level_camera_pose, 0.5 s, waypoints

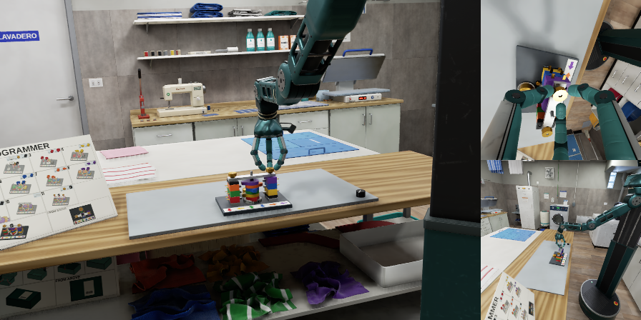R 75 339 1307, -1 96 -29, -6 -29 -96, 29, tips 0 -22 152, 19 11 152, -20 12 152. Base. Camera 473, -1 23 97, 100 5 0
R519585577499596471494471404029t500500500i500500500m500500500 B500500500

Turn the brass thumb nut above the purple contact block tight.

R519585577492596473471472408000t500513495i484491492m516492493
